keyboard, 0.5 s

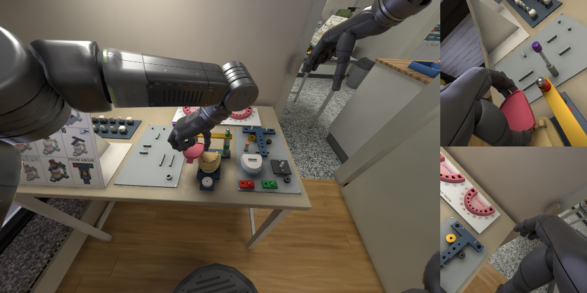R 264 140 395, 0 100 0, -20 0 98, 96, tips 15 -12 123, 21 106 124, 4 106 125, -13 107 122, -28 104 102. L -70 321 302, -1 100 0, 100 1 -5, 61, tips 15 -9 124, 24 -85 126, 7 -85 125, -11 -42 56, -22 -42 51. Base. Camera 1248, 3 72 69, 100 -4 0

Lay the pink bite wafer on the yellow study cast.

L> d41 f15 w3 x15
